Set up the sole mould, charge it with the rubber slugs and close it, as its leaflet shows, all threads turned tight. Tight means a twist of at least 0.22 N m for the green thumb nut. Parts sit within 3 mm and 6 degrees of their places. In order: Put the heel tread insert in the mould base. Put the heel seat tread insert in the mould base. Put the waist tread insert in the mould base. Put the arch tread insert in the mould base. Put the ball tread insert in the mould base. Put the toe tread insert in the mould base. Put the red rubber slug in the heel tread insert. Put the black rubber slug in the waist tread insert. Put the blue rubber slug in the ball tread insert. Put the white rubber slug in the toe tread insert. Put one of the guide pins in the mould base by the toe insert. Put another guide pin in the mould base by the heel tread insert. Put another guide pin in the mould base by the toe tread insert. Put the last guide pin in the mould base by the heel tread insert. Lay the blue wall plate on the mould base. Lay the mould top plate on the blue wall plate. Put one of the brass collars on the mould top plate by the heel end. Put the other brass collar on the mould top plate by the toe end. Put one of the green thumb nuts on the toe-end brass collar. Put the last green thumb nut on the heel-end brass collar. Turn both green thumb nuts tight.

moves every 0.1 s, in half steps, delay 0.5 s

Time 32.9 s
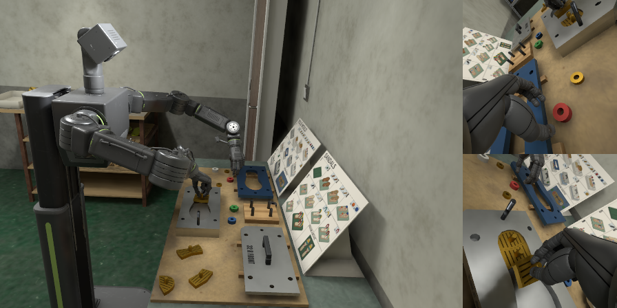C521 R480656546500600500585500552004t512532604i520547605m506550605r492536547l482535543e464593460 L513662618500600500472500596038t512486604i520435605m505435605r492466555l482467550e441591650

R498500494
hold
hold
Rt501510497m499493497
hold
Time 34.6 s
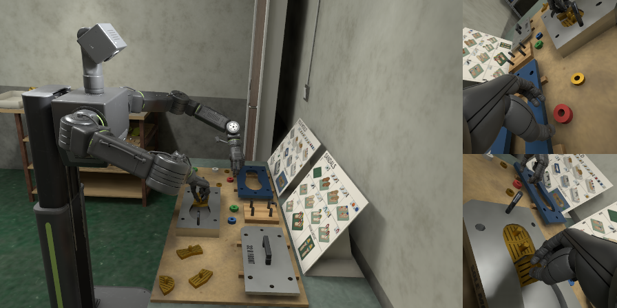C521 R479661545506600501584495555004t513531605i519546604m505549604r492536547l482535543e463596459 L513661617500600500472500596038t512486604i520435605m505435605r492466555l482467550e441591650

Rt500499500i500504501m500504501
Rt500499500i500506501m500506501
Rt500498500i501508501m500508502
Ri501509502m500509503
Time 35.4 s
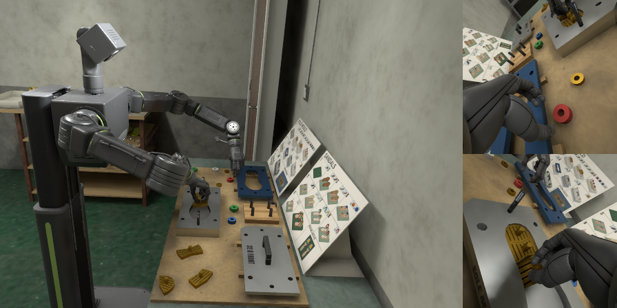C521 R479662546506600501584494555008t512527605i519546603m504549603r492536547l482535543e463597460 L513662617500600500472500596038t512486604i520435605m505435605r492466555l482467550e441591650

Ri501511502
Ri502511503m500511505
Rm500512505
Rm500512505
Ri500499500
R496498498t500499500i499494499m500494499r500500502l500499503
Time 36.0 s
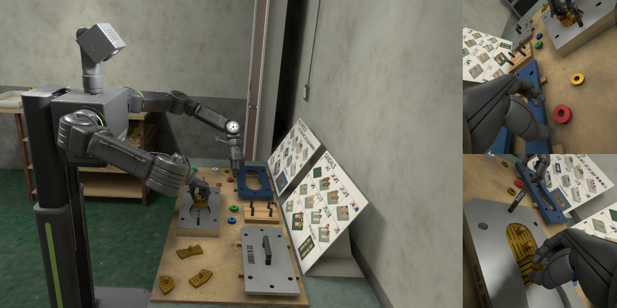C521 R479662546506600501584494555013t512525605i519550603m505552603r492536547l482535543e463597460 L513661617500600500472500596038t512486604i520435605m505435605r492466555l482467550e441591650

R494494496498500508500i499493499m500492498
R494488494496500518500t500503500i500496500r500498508l501498507
R496486494496500518500t500505500i500495500m501492499
R498490496t500505500i500495500
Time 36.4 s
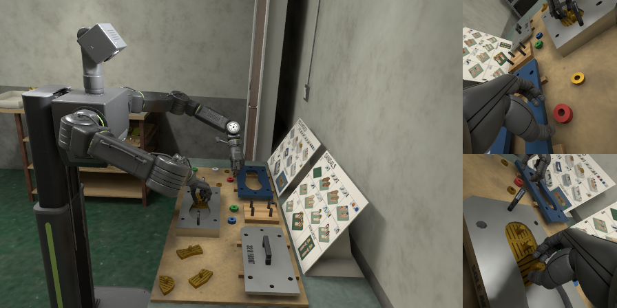C521 R480663546506600501584495555023t512525605i521559606m505562607r492536547l482535543e463598460 L513662617500600500472500596038t512486604i520435605m505435605r492466555l482467550e441591650

Rt500505500i500494500m500499500
Rt500505500i500499500m500500499
Rt500505500
Rt500505500i499501499
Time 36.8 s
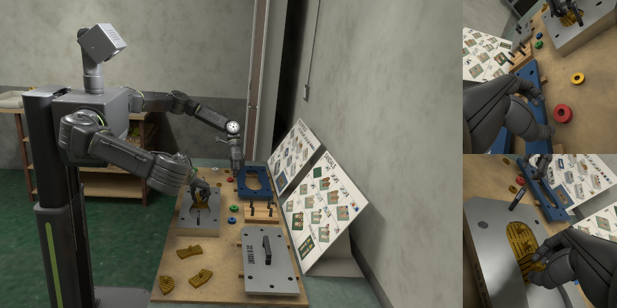C521 R479662545500600499584500555015t512526605i520553606m505555606r492534552l482533548e463597460 L513662617500600500472500596038t512486604i520435605m505435605r492466555l482467550e441591650

Rt500503499i499495499m500495499
Rt501507497i499492498m499493498r500500498l500500498
Rt501511495i499490498m499491497
R498498498i499493498r500500497
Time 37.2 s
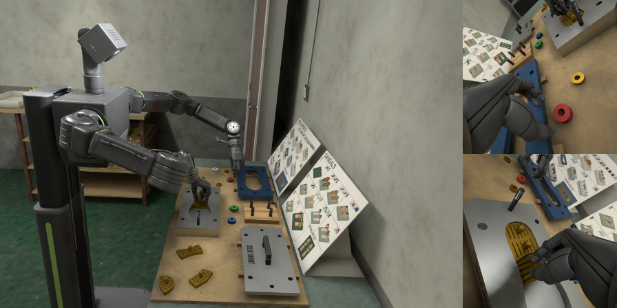C521 R479662545497600499584504555007t512532605i521549606m505554606r492534555l482533550e464595460 L513662617500600500472500596038t512486604i520435605m505435605r492466555l482467550e441591650

R498486498t501508497i499498500m500494498l501500498
R498474498500498500500m500493497r500500498
R502468500r500500498l501500498
R504472502500496500500i499497499r500500498l500500498
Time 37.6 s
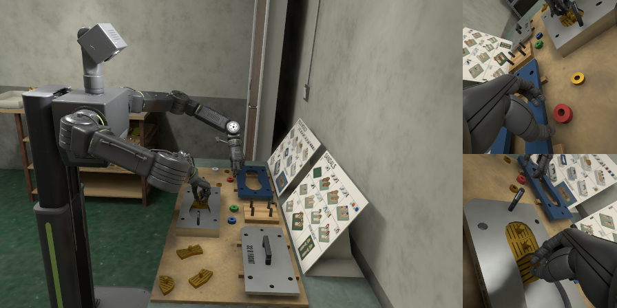C521 R479662545497600499584503555004t513534605i520547605m505553606r492534554l482533549e464595460 L513662617500600500472500596038t512486604i520435605m505435605r492466555l482467550e441591650

R504480502t500508497i499496498r500500498
R502488500t500509497m500492497r499500498l500500498
Rt500510496m500491496r499501498
Rl500501499
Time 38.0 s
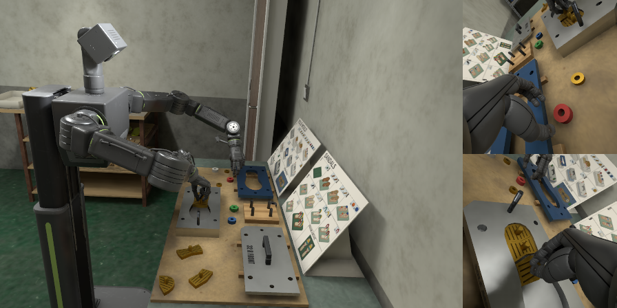C521 R479659545497600499583503555001t513535604i519544605m505553606r492534552l483533547e464594459 L513662617500600500472500596038t512486604i520435605m505435605r492466555l482467550e441591650

Rr500501499l500501499
Rr500501499
R494498496502498494500
R490498494508490480500
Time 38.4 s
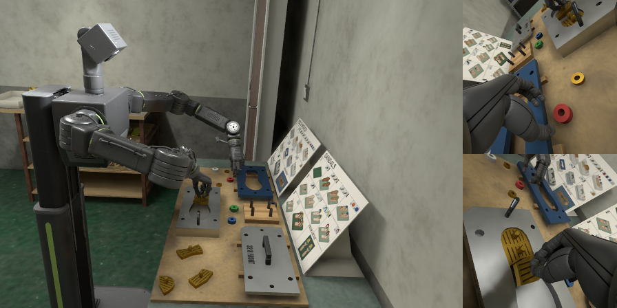C521 R480657545497600498583504556001t513535604i519543605m505553606r492533549l482533545e464592459 L513662617500600500472500596038t512486604i520435605m505435605r492466555l482467550e441591650

R486502492511486474500e487516476
R488512494
R492520496
R496522502
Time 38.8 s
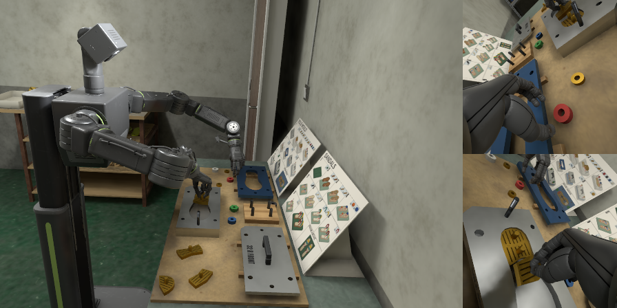C521 R480657545497600498583504556000t513535604i519542604m505553606r492535548l482534544e464592459 L513662617500600500472500596038t512486604i520435605m505435605r492466555l482467550e441591650

R498520504
R498516504
R498512500t500505498m500494498
Rt500501500i500499500m500499500
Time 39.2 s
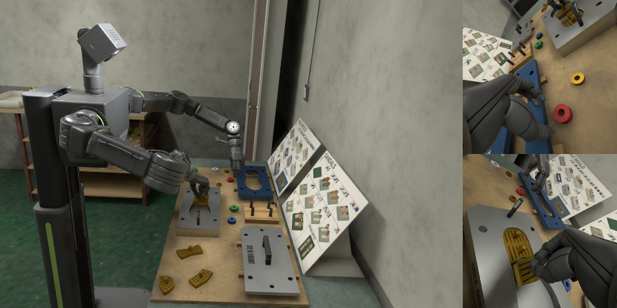C521 R479658545508600503579492561000t513535604i519541604m505553606r492535548l482534544e462594456 L513662617500600500472500596038t512486604i520435605m505435605r492466555l482467550e441591650

Rt500499500i500501500m500501500
R498500498t500498500i500502500m500502500
Rt500498500i500503500m500502499
Rt500497500i500504501m500502500
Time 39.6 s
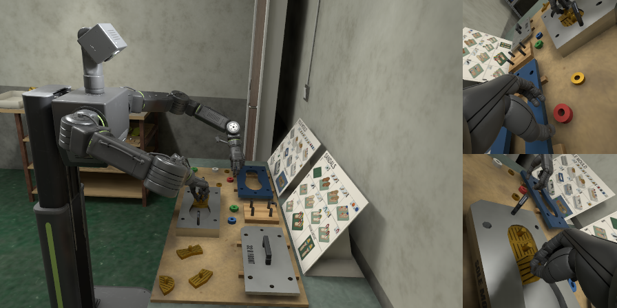C521 R479661545508600503579491561000t512535604i519541604m505553606r492535548l482534544e462597457 L513662617500600500472500596038t512486604i520435605m505435605r492466555l482467550e441591650

Rt500494500i501510501m500504499r500500501l500500501
Rt500494500i501511501m500502499r500499503l500499503
Rt500495500i501509501m501499499
Ri500506501m501497500r500499506l500499505
Rt501498501i500501501m500495500
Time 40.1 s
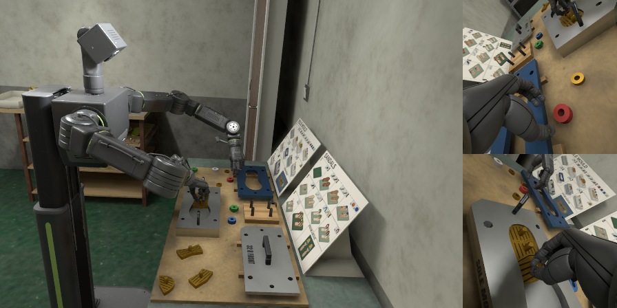C521 R479662545508600503579491561004t512533604i519543603m505556606r492535548l482534544e462597457 L513662617500600500472500596038t512486604i520435605m505435605r492466555l482467550e441591650

Ri500499500
hold
Rr500500501
hold
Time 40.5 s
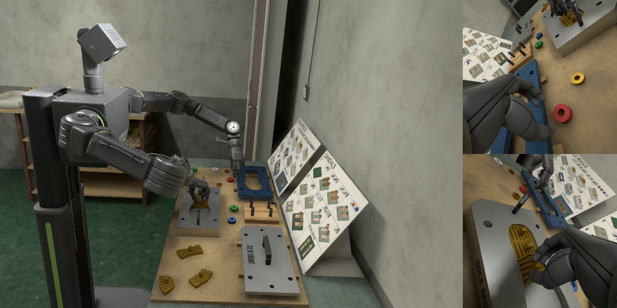C521 R479662545508600503579491561017t512527604i520554605m505558605r492534551l482533546e462597457 L513662617500600500472500596038t512486604i520435605m505435605r492466555l482467550e441591650

Rm501498499
R498496498
R498480496m500497499
R498456490m500497499
R501428468e493446462
R505410440500498500500m500501500e479422436
R510418404498498502500
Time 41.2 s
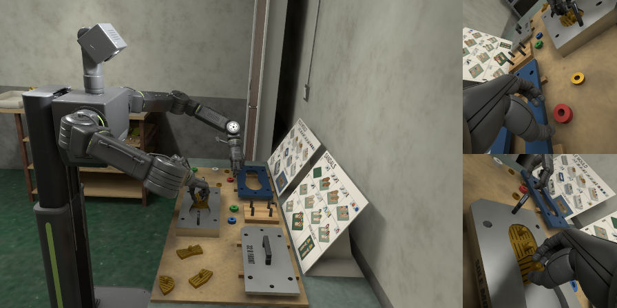C521 R479662545508600503579491561017t513525605i520554605m505555606r492533555l482533549e462597457 L513662617500600500472500596038t512486604i520435605m505435605r492466555l482467550e441591650

R515442376498498504500
R517468358498498504500
R517486348500498504500
R517494346498498504500e384472393 Le504502496
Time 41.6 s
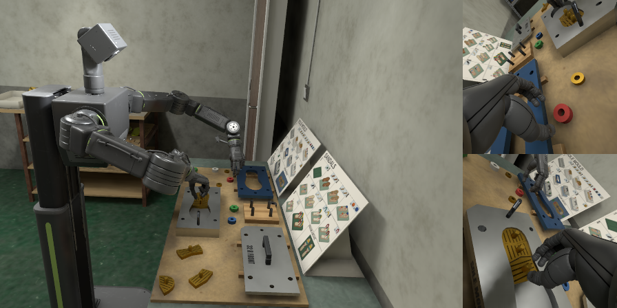C521 R479654543509600503579491561015t513525605i520554605m506552605r492534555l482533550e462594455 L513662617500600500472500596038t512486604i520435605m505435605r492466555l482467550e441591650

R517498346498498504500e382472409
R517498348498498504500
R519500348498498504500
R519506348498498504500
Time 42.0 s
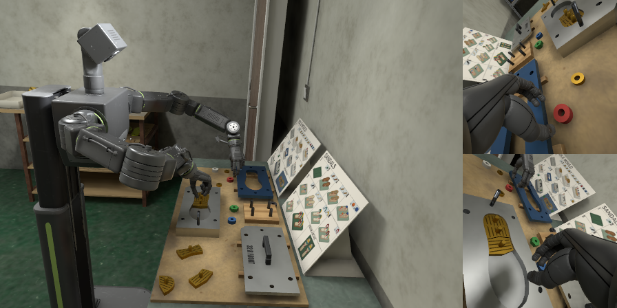C521 R482645523507600502578493562016t513525605i520554605m505554605r492534555l482533550e452583438 L513662617500600500472500596038t512486604i520435605m505435605r492466555l482467550e441591650

R517514350
R517526352498498504500
R517536354498496504500
R517548356
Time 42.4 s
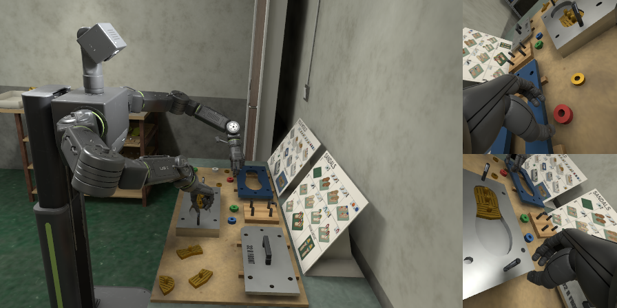C521 R485645498504600502577495563016t513525605i520554605m505554605r492534555l482533550e432579421 L513661617500600500472500596038t512486604i520435605m505435605r492466555l482467550e441591650

R517554362498496502500
R513552380
R510544402498498502500
R505528438
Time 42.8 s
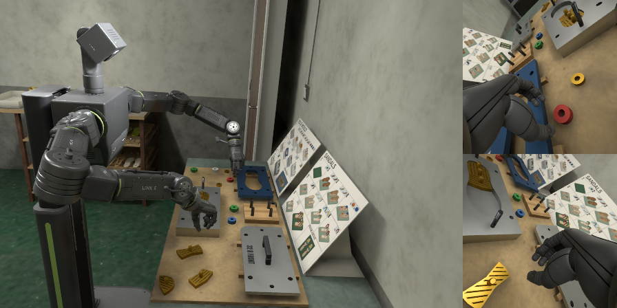C521 R488648473502600502577497564016t513525605i520554605m505554605r492534555l482533550e416580414 L513661617500600500472500596038t512486604i520435605m505435605r492466555l482467550e441591650

R503514468
hold
hold
hold
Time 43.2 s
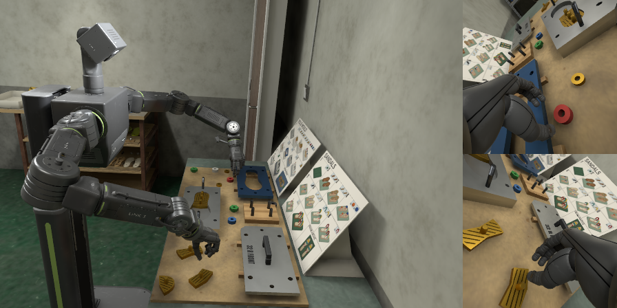C521 R491656451500600501576499566016t513525605i520554605m505554605r492534555l482533550e410582412 L513661617500600500472500596038t512486604i520435605m505435605r492466555l482467550e441591650

hold
hold
R498498504
hold
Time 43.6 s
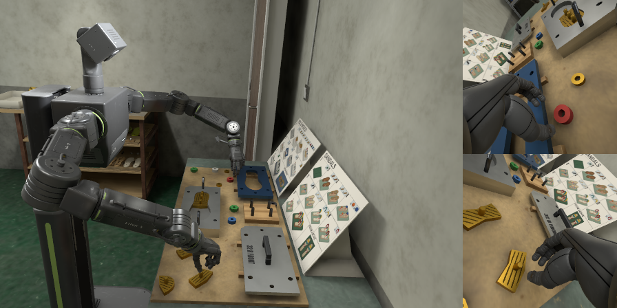C521 R492659445500600501575500566016t513525605i520554605m505554605r492534555l482533550e411583412 L513661617500600500472500596038t512486604i520435605m505435605r492466555l482467550e441591650

R498498504
hold
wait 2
R490516512
R482532520
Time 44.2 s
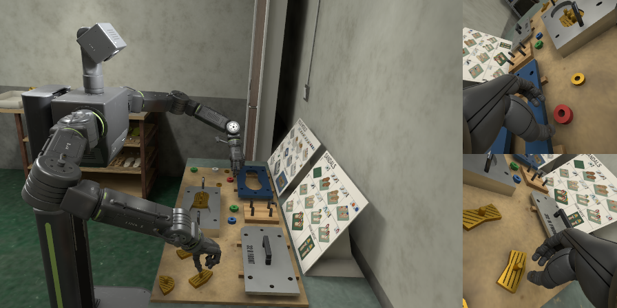C521 R492659445500600501575500566016t513525605i520554605m505554605r492534555l482533550e411583412 L513661617500600500472500596038t512486604i520435605m505435605r492466555l482467550e441591650

R480546520
R484548512t500505499i500498500m500498500
R492534506t500507499i500496500m500496500
Ri500496500m500496500
R498504502t500504500i500495500m500495500
Rt500499500i500495500m500495500
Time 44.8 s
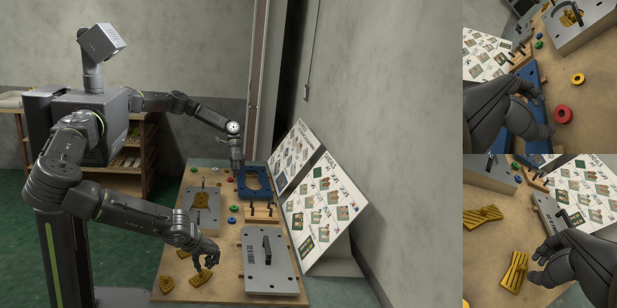C521 R491661447500600501575500566016t513525605i520554605m505554605r492534555l482533550e411583412 L513661617500600500472500596038t512486604i520435605m505435605r492466555l482467550e441591650

Rt500502499i500499499m500499499
Rt501507497i499498498m500498498r500500499
Rt501513496i499497499m500498498r500500497l501500498
R498496502i499496499m499496498
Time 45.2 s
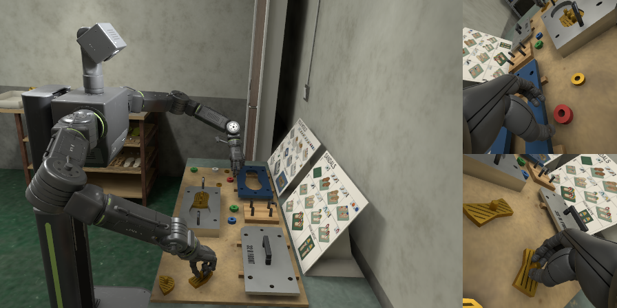C521 R489668448500600501575500566008t513530604i520550605m505551605r492534555l482533550e413584413 L513661617500600500472500596038t512486604i520435605m505435605r492466555l482467550e441591650

R498476512500504500500
R495454526500508500500i499494498m499495498r500500498l501500498
R493424558500518500500m500495498r500500498
R490404588498528500500i499493497r500500498l500500498
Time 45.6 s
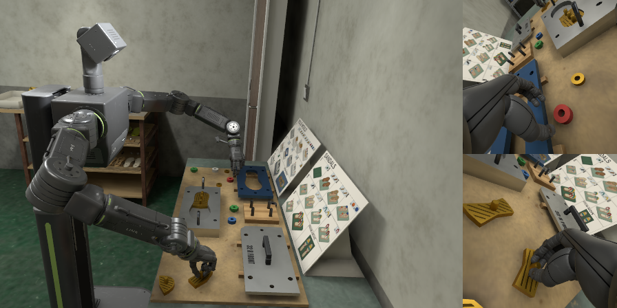C521 R489668448500600501575500566006t513530604i520549605m506549605r492534555l482533549e413584413 L513662617500600500472500596038t512486604i520435605m505435605r492466555l482467550e441591650

R488396612498536500500
R487398626500542498500r500500498l500500498
R487412636500544498500
R487430646502544498500
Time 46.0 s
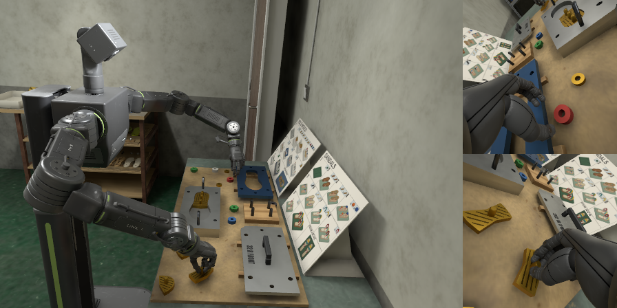C521 R489664451500600501577500564004t513532604i520549605m505549605r492533552l483533547e412584413 L513662617500600500472500596038t512486604i520435605m505435605r492466555l482467550e441591650

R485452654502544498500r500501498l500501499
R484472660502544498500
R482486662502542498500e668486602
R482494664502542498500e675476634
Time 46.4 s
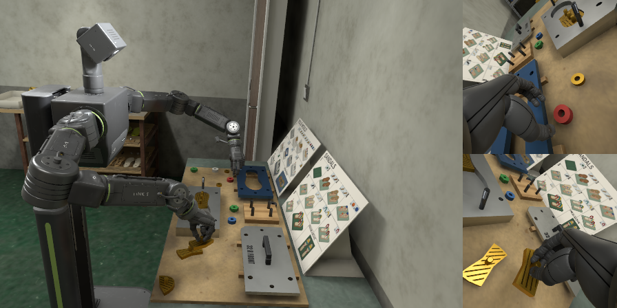C521 R487648469499600499588501548004t513532604i520548605m505549605r492533550l482533545e411582412 L513661617500600500472500596038t512486604i520435605m505435605r492466555l482467550e441591650

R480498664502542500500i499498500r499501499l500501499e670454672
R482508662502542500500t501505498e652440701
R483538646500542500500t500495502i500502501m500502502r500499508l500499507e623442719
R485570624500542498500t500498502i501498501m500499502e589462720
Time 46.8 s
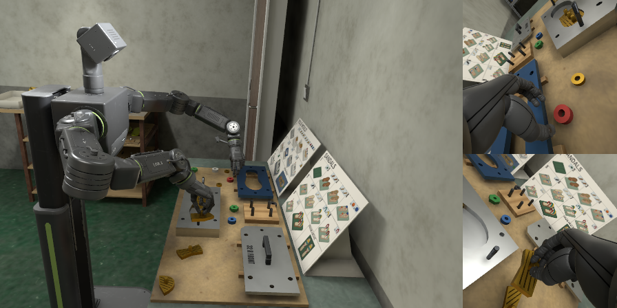C521 R485641494500600499597501525003t513533604i520548605m505549605r492534548l482534544e428579418 L513662617500600500472500596038t512486604i520435605m505435605r492466555l482467550e441591650

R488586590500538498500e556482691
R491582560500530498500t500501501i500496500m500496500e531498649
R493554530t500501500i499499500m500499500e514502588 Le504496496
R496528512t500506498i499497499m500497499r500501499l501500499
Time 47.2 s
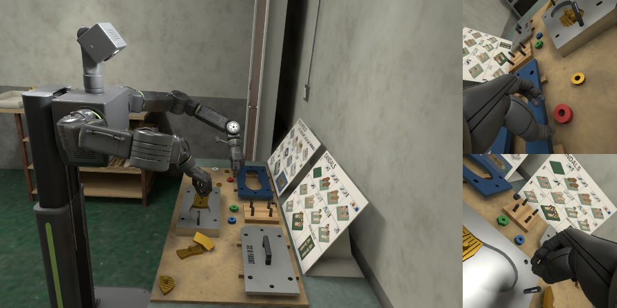C521 R482641521499600500600501501000t513538602i519546604m505545603r491535547l482534543e456573444 L513662617500600500472500596038t512486604i520435605m505435605r492466555l482467550e441591650

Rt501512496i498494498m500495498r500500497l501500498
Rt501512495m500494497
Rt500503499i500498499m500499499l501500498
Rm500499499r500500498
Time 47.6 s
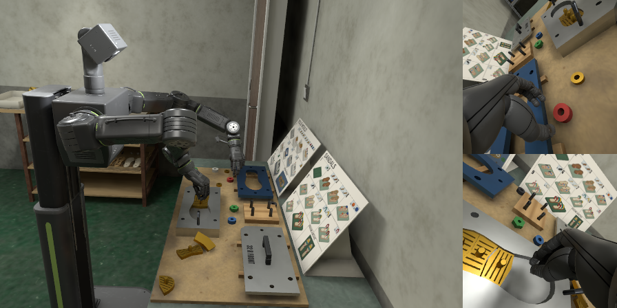C521 R481655536500600499598500481000t513535604i520544605m505544605r492533555l482533550e468569476 L513662617500600500472500596038t512486604i520435605m505435605r492466555l482467550e441591650

Rt500497501i501505501m500498499l500500499
Rt499483503i500519503m499490487r500500499
Rt499470503i496534502m499489472r500500501l500500501
Rt499465500i494536498m500494463r500500502
Rt501470498i494527496m501502471
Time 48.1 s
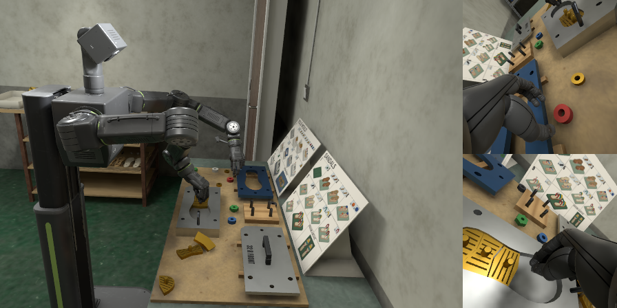C521 R481657537500600500598500479000t513538604i520543605m505543605r492533553l483533548e469569481 L513662617500600500472500596038t512486604i520435605m505435605r492466555l482467550e441590650

Rt501478496i495514496r500500502l500500502
hold
Rm500501499
Rr500501501
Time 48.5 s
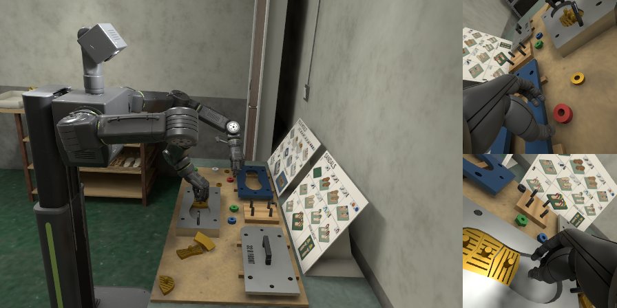C521 R481657537500600500598500479012t512523607i520561608m504534592r492533552l482533547e469569481 L513662617500600500472500596038t512486604i520435605m505435605r492466555l482467550e441590650

R500496496500498498500t500504501i500497501
R506478482496484490500t500504501i500495501
R515456462492466480500t500506501
R521434440487446470500t500506500i500495500e475430435
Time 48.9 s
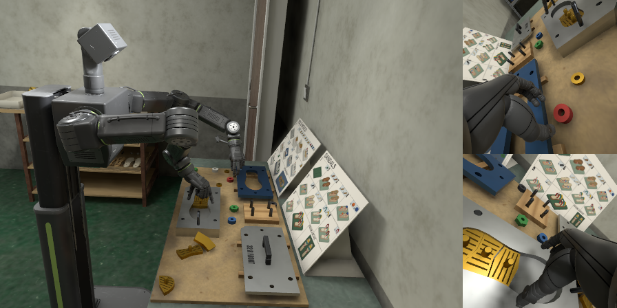C521 R481657537500600500598500479057t513492604i513588604m505536563r492533554l482533549e469569481 L513662617500600500472500596038t512486604i520435605m505435605r492466555l482467550e441590650

R526424425483432464500t500505501i500496501m500500499e462418413
R522428408477424461500t500509501i500491502m500500498r500500498l500500499
R514442396473422459500t500503500i500495500m500501500r499500500l500500501e437458361
R505464384467424461500i500498499m500500501l500500501e422508326
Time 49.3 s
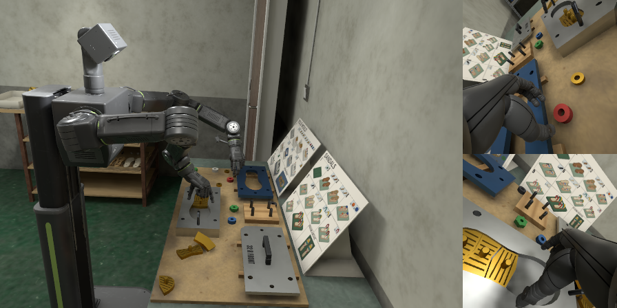C521 R482655535503600499599497484054t513494604i513585605m505536563r492534555l482533550e469568481 L513662617500600500472500596038t512486604i520435605m505435605r492466555l482467550e441590650

R497484378463428461500t500502499i500499499m500500501r500500501l500500501e393566290
R489502376459430461500i500497500e355608281
R483520380457430459500t500503500i500495500e326622304
R470546397451432459500t500504500e335620356
